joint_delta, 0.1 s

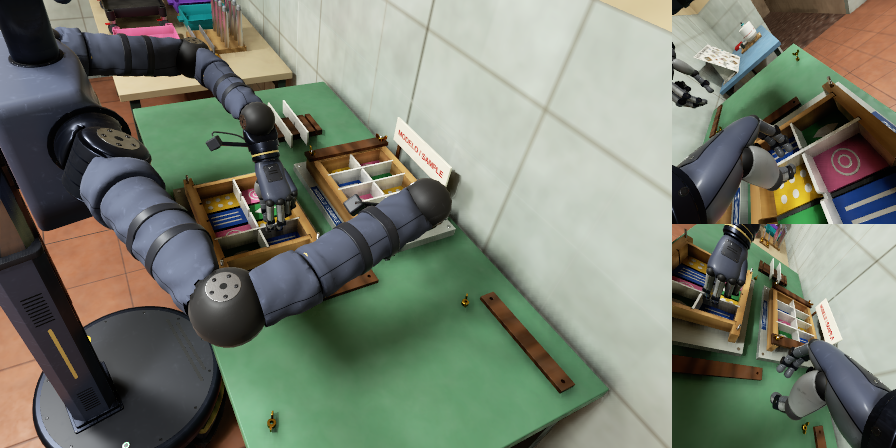R joints 59 87 -52 89 118 -76 -56, 460 -474 172, 0 0 -100, 57 82 0, 30, tips 15 24 124, 24 69 125, 6 69 125, -10 40 66, -21 39 60. L joints 79 -1 -91 92 85 -51 -7, 360 -217 76, -3 -3 -100, 15 99 -4, 16, tips 15 -31 124, 23 -62 125, 6 -63 125, -10 -41 65, -21 -39 60. Torso joints 656. Base. Camera -32 -884 801, 48 55 -68, 80 -60 9

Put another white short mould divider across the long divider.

R501499501501498499502499t500500500i500500500m500500500r500500500l499500499 L538540524536509477550503t500502500i500498500m501498500r500500500l500500500 B500500500
